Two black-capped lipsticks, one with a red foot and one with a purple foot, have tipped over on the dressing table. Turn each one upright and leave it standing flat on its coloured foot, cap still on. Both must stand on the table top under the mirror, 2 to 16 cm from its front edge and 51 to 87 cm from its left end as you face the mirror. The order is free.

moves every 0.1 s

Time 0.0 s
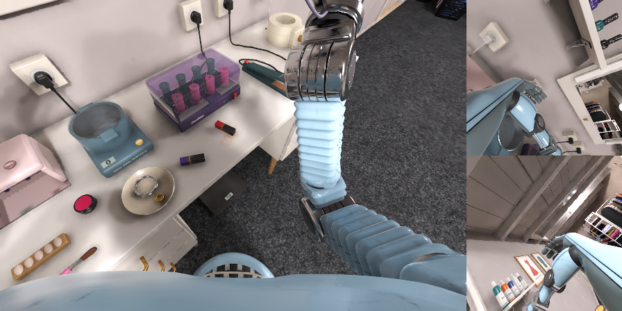C558 R537511358453488588582457538108t516523626i525655627m507655627r489656622l472656603e550601278 L396546317565489575568464436108t516477626i525345627m507345627r489344622l472344603e397573191

hold
Ri499500500m500498500
Ri497500500m499478502r500488503l500497502
Ri494500500m498444492r499453501l502470515
Ri493500500m500429471r500422477l507429508
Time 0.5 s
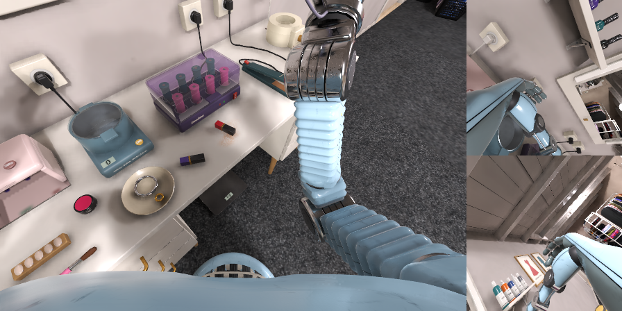C558 R537511358453488588582457538094t516523626i520655627m505611624r488620625l473634615e550601278 L396546317565489575568464436108t516477626i525345627m507345627r489344622l472344603e397573191

Rm502443455r502428450l509415472
Rr502461454l504444448
Ri499500500r502488475l502480460
Rt500499500m500498495r501498493l500498481
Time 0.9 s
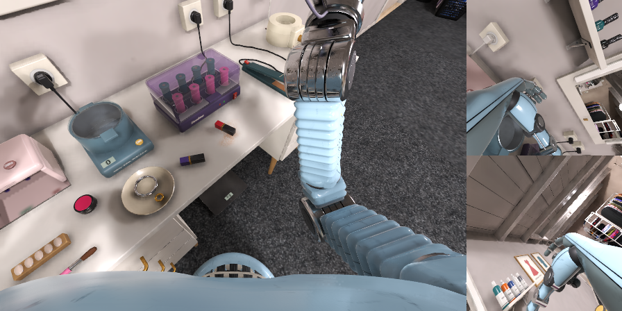C558 R537511358453488588582457538073t516523627i516655627m507569583r490563574l479561569e550601278 L396546317565489575568464436108t516477626i525345627m507345627r489344622l472344603e397573191

Rt500499499r500499497l501500493
Rt500500499r500500498
Rt500503501i500496500l501500498
R497509499497499499500t500510501i500488500e510501498
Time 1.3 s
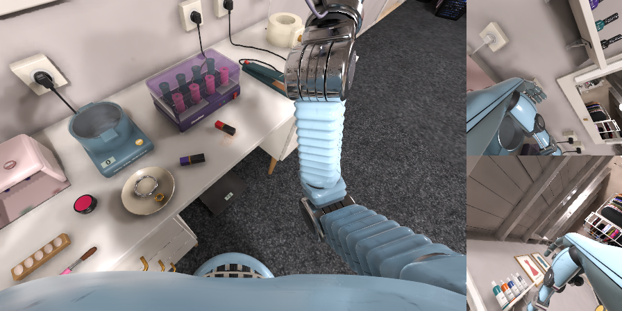C558 R536511358453489588582457538070t516525627i516652627m507569582r491563572l479561564e550601278 L396546317565489575568464436108t516477626i525345627m507345627r489344622l472344603e397573191

R493521497494498498500t500511500i500488500e523501495
R489533496491498498500i500488500e526503491
R486541495488497498500t500511500i500488500e515508484
R484544495487496497500i500488500e505512478
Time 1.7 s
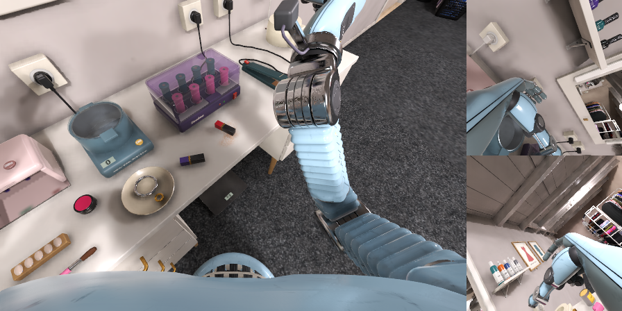C558 R531527356450504586579461548049t516537629i516635627m507569582r491563572l479561563e558603273 L396546317565489575568464436108t516477626i525345627m507345627r489344622l472344603e397573191

R484545494487496497500i500488500e501512476
R484545494487497497500t500506499i500488500e500511477
R484545495488497497500t500509500i500488500e500510478
R484545496488496497500t500512500i500490500e505507482
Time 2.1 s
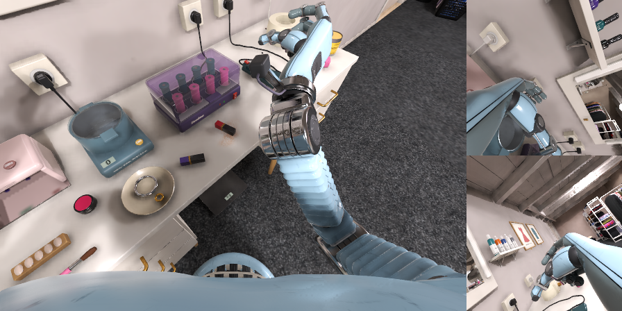C558 R523548353446521581574467558031t516547628i516619627m507569582r491563572l479561563e558608263 L396546317565489575568464436108t516477626i525345627m507345627r489344622l472344603e397573191

R484545496487496497500t500512500i500495500e507504485
R484545495487496496500t500512499i500497500e504504485
R484545495487496496500t499500500l501500499e501504485
R484546496487497497500t499500500i500496500m500499497r500500497l501500497e505502491
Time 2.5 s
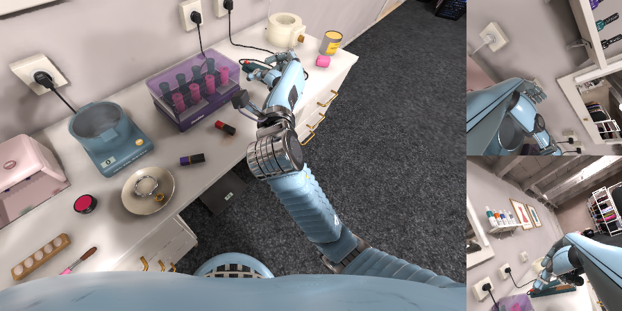C558 R516570351444539573570475568020t517556628i516615627m507570582r491563571l479561563e560610256 L396546317565489575568464436108t516477626i525345627m507345627r489344622l472344603e397573191

R483545496486496497500t499505499i500499500m500499500r499500500l501500500e504501494
R484545496485496497500t500505499i500501500r500500501e500502493
R484545495485496497500t500505499e497502493
R484545496485496496500t499500500i500499500l501500500e496502496
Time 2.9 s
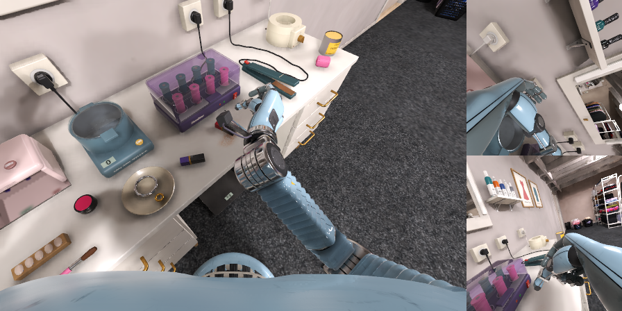C558 R509591349442556559565488575014t517562627i516615627m507570581r491563572l480561563e560611253 L396547317565489575568464436108t516477626i525345627m507345627r489344622l472344603e397573191

R485544497484496496500t499502500i500500501e495501500
R488536497486496496500i500501500e499499507
R491525498489497497500i500501500e505496513
R496513499493498498500e506496512
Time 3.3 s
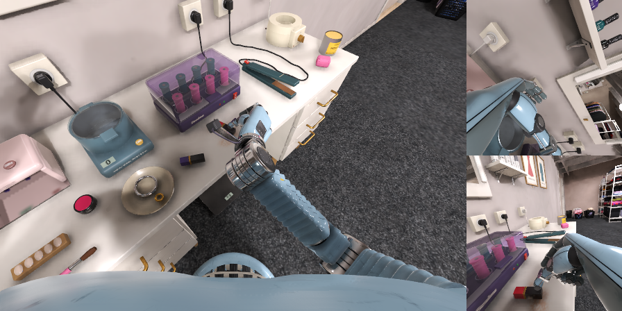C558 R504605347443569544561499579013t517562627i516615627m507569582r491563572l480561563e560611255 L396546317565489575568464436108t516477626i525345627m507345627r489344622l472344603e397573191

R499504500
hold
hold
hold
hold
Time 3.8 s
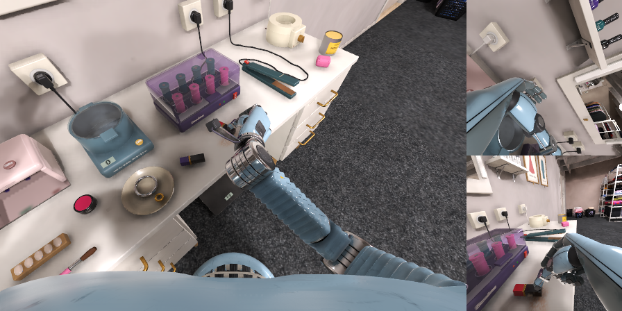C558 R504606347443570543560500580013t517562627i516615627m507569582r491563572l480561563e560610256 L396546317565489575568464436108t516477626i525345627m507345627r489344622l472344603e397573191

R497512502
R494524504
R493528505
R492527505e499501496
